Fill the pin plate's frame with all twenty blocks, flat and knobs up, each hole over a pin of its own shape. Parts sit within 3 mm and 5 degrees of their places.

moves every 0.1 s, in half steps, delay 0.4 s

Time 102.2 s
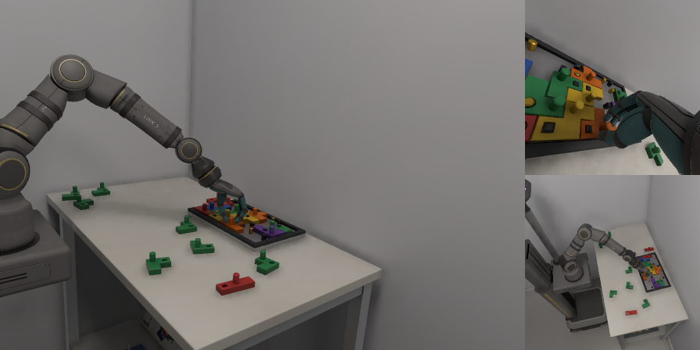C515 R486599509508600498600493506017t512524605i521553605m506553606e391514493

Re513488474
hold
R500490500t500497500i500503500m500503500e511484470
R500466500
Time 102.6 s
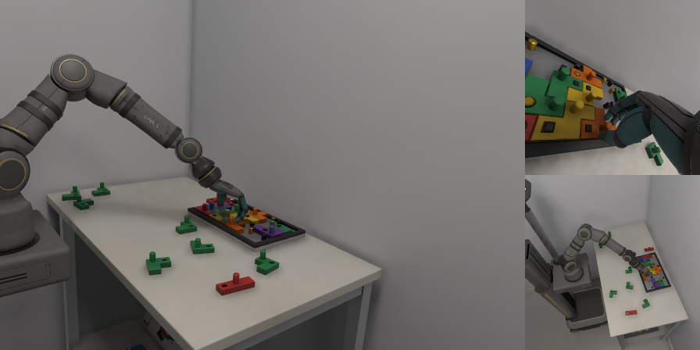C515 R486599509508600498600493506017t512524605i521554605m506555605e391514492

R496444504500498500500
R483442522500496500500
R461456549501492501500
R433476583501486501500
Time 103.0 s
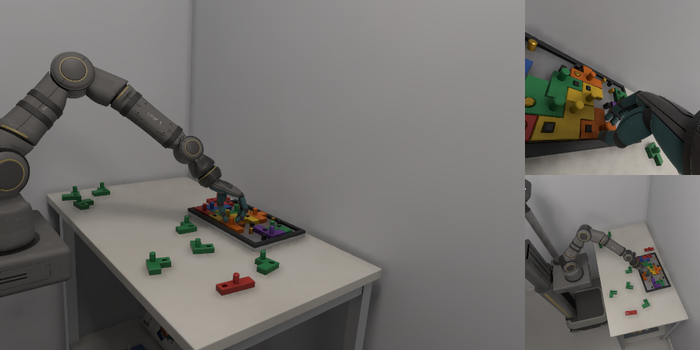C515 R486599509507600498600493506020t512523605i520555605m506556605e393512488

R407490605500480500500
R388496617500476500500
R378498616500476500500
R372500611501476501500
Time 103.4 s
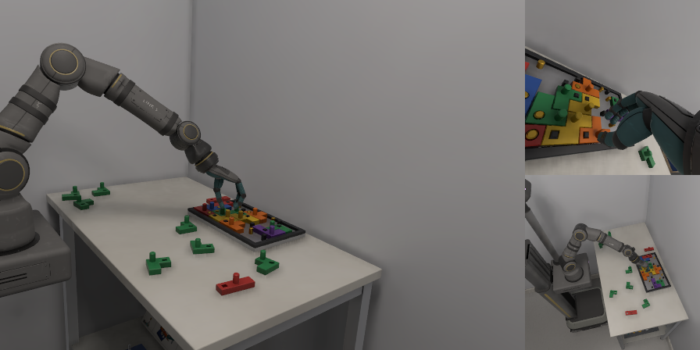C515 R482590514508600499599493508023t512522605i520557605m506557605e390508484

R368500604501474501500
R362500596501474501500
R357500589500474500500
R352500579500474500500
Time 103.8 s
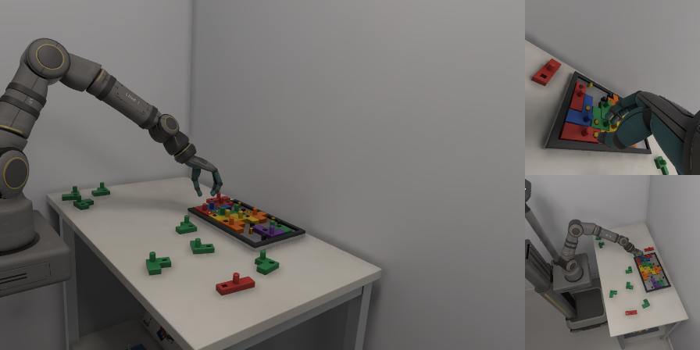C515 R463589533508600500597492522023t512522605i520557605m506557605e379506487

R346500571500474500500
R343500560501474501500
R340500552501474501500
R338500542501474501500
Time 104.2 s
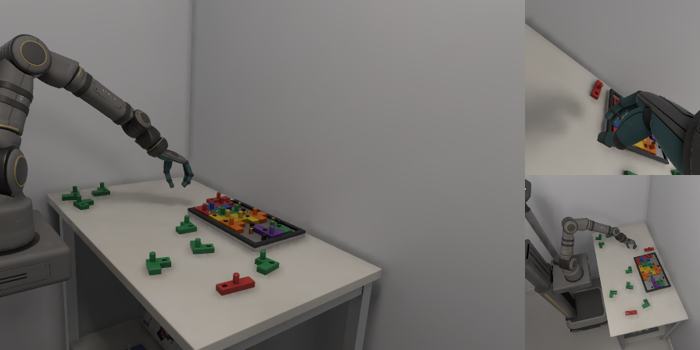C515 R439589550508600502593492536023t512522605i520557605m506557605e367505488

R337498533499476501500
R336500524499476501500
R334500517500476503500
R333504505501476501500
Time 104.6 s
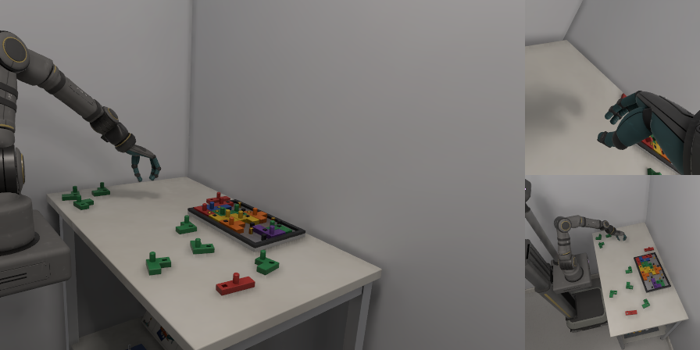C515 R412589560508600504586492550023t512522605i520557605m506557605e356504484

R341510499501476501500
R362526494500480500500
R395536494500486500500
R436538493499492501500
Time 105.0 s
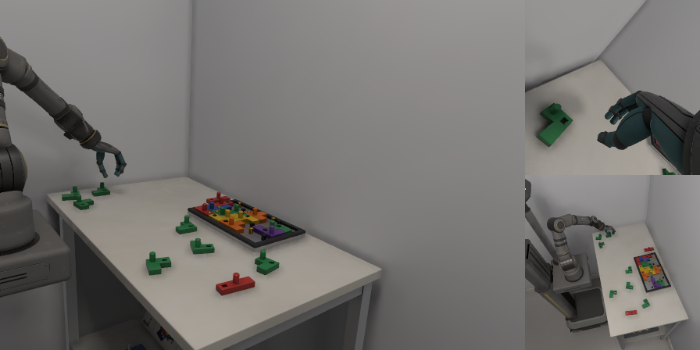C515 R383589564506600505578492562023t512522605i520557605m506557605e348503479

R469532496
R491520498
R499508499501498501500
hold
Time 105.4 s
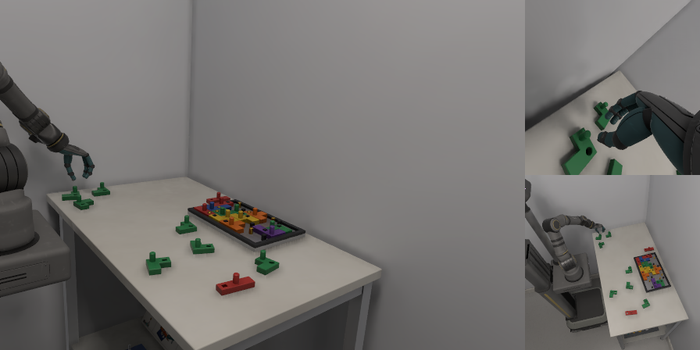C515 R360594564506600506571491570023t512522605i520557605m506557605e341505475

hold
R503500500500500500500
Rt500503500i500499500m500499500
R504512501t500507500i500495500m500495500
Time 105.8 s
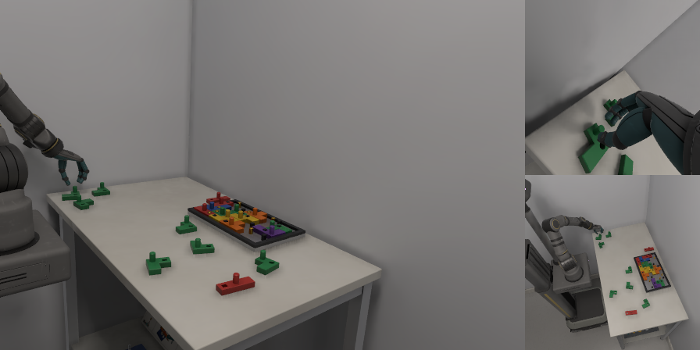C515 R357597563506600506570492571023t512522605i520557605m506557605e338506476

R504526501
R504532501t500506500i500495500m500495500
R504528501t500506500i500495500m500495500
R503518500t500506500i500495500m500495500
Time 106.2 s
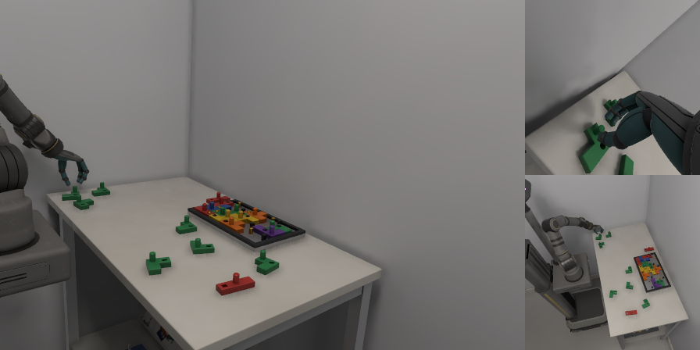C515 R357597563506600506570492571021t512523605i520556605m506557605e338506476

Rt500503500i500495500m500495500
Rt500504498i500499499m500499499
Rt501508497i499497499m499497498
hold
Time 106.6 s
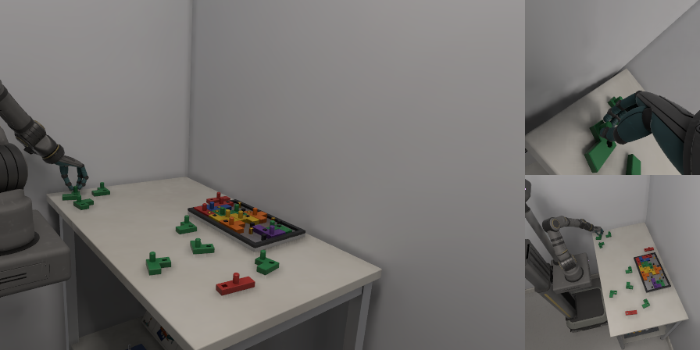C515 R358602563506600506570492571008t512530605i520550606m506550606e335509479

hold
R503466500i499497499m500497499
R504432501
R511412502
R529418504
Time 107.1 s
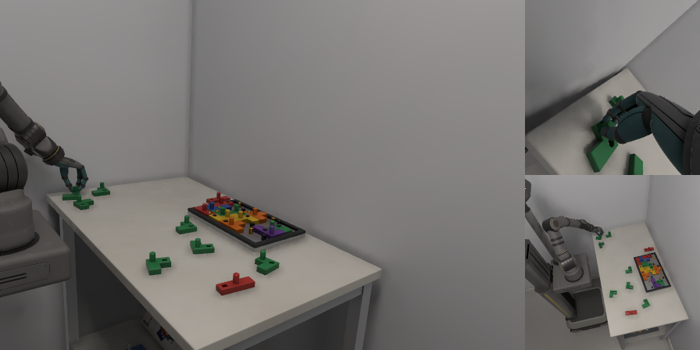C515 R357603563506600506570492571006t512531605i520549606m505550605e335509479

R568442511497496500500
R611462520497494500500
R650480525500492500500
R668490526500492500500
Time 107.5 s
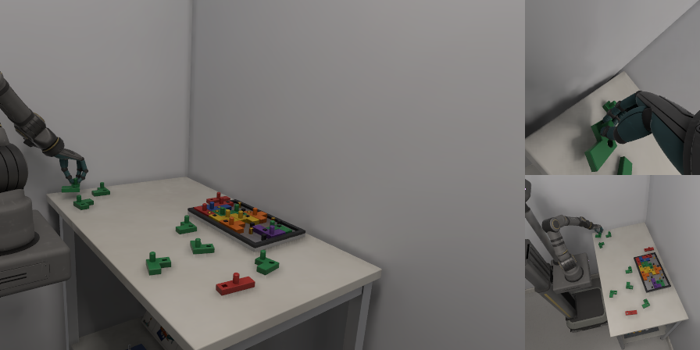C515 R358594564506600506570492571006t513531605i520549606m505550605e340505475

R677496522500490500500
R678498518500490500500
R676500511501490499500
R675500507503490500500
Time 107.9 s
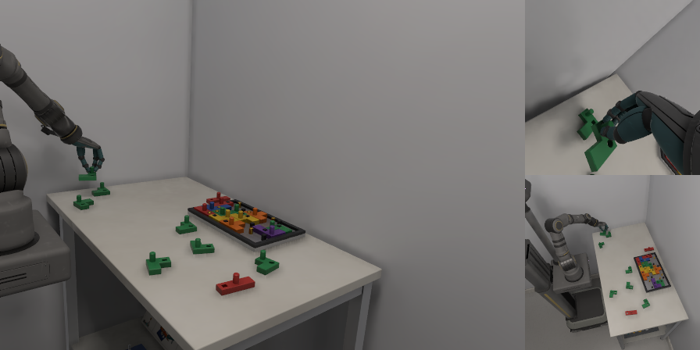C515 R377586567505600505567493574006t513531605i520549606m505550605e352502477

R673500500503490500500
R671498496501490501500
R671498487500490500500
R673498482500488500500
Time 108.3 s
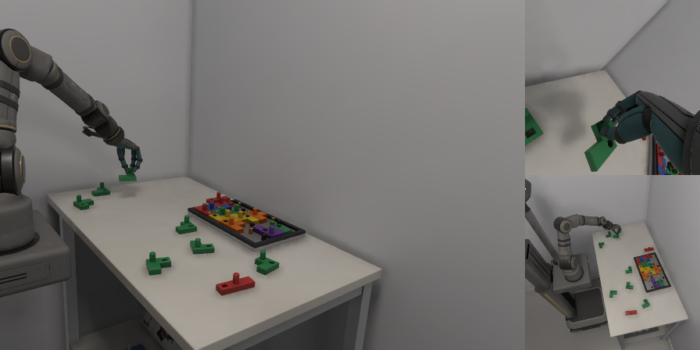C515 R403586571505600505563493577006t513531605i520549606m505550605e361503483

R674498474501488499500
R677498469503488500500
R674500460503488500500
R669506453503488500500
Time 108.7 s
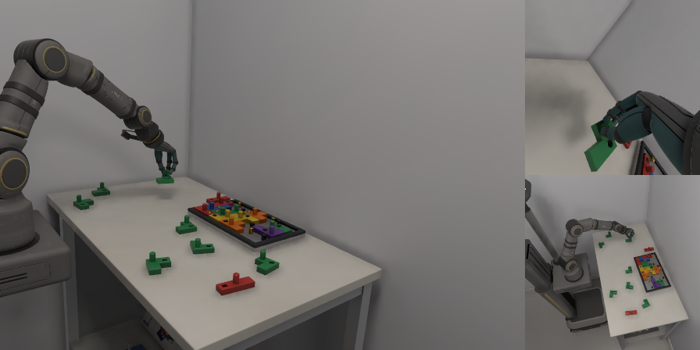C515 R432586571505600505559493581006t513531605i520549606m505550605e380506486

R645514453t500507498
R617522457500492500500
R574522472
R539520484
